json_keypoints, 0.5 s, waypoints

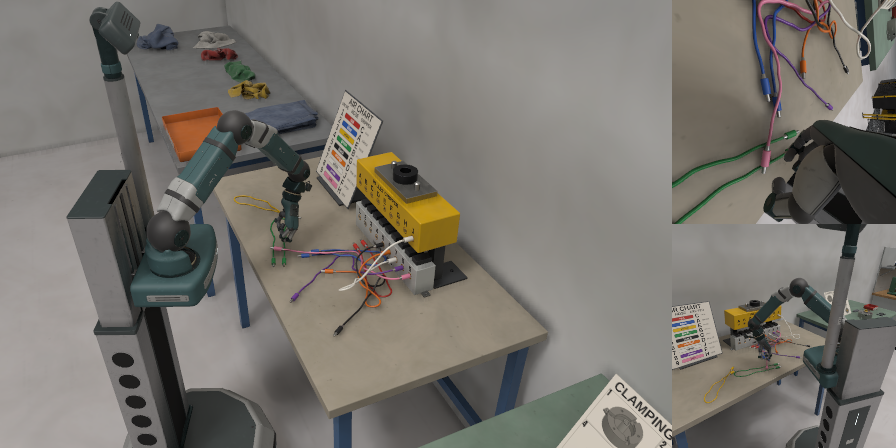R 312 362 887, -60 18 -78, 31 -85 -43, 15, tips 17 26 106, 17 69 108, 7 44 75. Base. Camera 516 -1315 2060, 0 83 -56, 100 0 -1
{"arm": {"points": [384.0, 340.4, 981.1, 306.9, 377.0, 894.9, 317.7, 346.8, 879.7], "thumb": [16.8, 25.7, 106.3], "index": [17.1, 68.6, 107.6], "middle": [6.6, 43.7, 74.6]}, "base": [0.0, 0.0, 0.000]}

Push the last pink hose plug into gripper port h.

{"arm": {"points": [392.7, 307.8, 984.5, 324.8, 347.1, 891.8, 327.9, 313.0, 882.0], "thumb": [16.8, 25.6, 106.3], "index": [17.0, 68.3, 106.8], "middle": [6.6, 43.7, 74.7]}, "base": [0.2, 0.0, 0.000]}
